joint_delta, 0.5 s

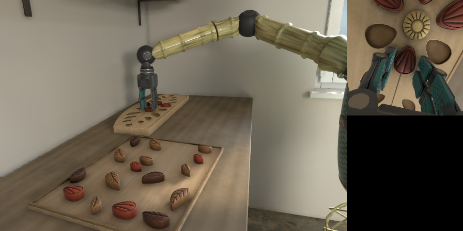R joints 117 39 48 75 117 73 118, 894 -363 55, 0 1 -100, -100 6 0, 42. Torso joints 479. Base. Camera 465 766 362, 25 -92 -29, -97 -26 -2

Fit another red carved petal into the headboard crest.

R531468527575499508533506 B500500500
